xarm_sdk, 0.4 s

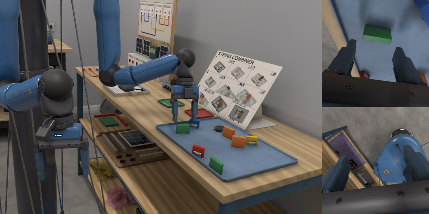R 359 -268 54, 11 -2 -99, -79 -61 -8, 94. L 431 252 70, 18 -18 -97, 70 71 0, 65. Base. Camera 888 -737 472, -47 82 -32, 85 52 8
right.set_servo_cartesian([359.1, -268.4, 53.7, -175.6, -4.9, -52.9])
right.set_gripper_position(850)
left.set_servo_cartesian([430.7, 252.2, 69.9, 179.8, 14.8, 135.5])
left.set_gripper_position(588)
base.move(0.0, 0.0, 0.0)

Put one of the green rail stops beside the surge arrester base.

right.set_servo_cartesian([358.9, -268.4, 54.0, -175.6, -4.9, -52.9])
left.set_servo_cartesian([431.9, 251.5, 62.9, 179.8, 14.9, 135.5])
